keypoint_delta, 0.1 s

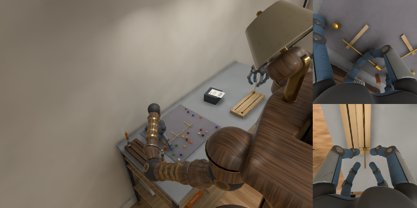R 706 1045 1456, -6 100 -3, 7 4 100, 50, tips 0 -34 179, 34 0 179, 0 35 179, -35 0 179. L -103 1173 1040, 0 100 0, 73 0 68, 0, tips 0 7 161, 134 0 167, 0 -8 161, -134 0 166. Base. Camera 2023, -6 63 77, 100 10 0

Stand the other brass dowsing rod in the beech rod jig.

R500500500499500496500501505t500500500i500500500m500500500r500500500 L500503500500499500500499500t500500501i495500504m500502499r505500504 B500500500
